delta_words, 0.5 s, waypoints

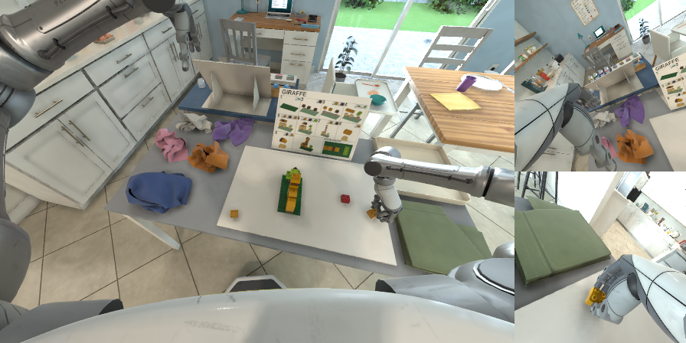R 483 676 300, 0 100 0, 29 0 -96, 26, tips 15 30 134, 25 72 135, 6 72 135, -11 44 65. L -180 209 548, 0 100 0, 6 0 -100, 104, tips 9 10 133, 25 -112 135, 6 -113 135, -11 -113 131. Base. Camera 724, 0 81 59, 100 0 0

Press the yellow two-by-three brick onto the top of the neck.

R left 80 up 67 away 20 cw 28 close 15t502530489i498484495m500485494r500501496 L right 0 tipaway 0 B500500500
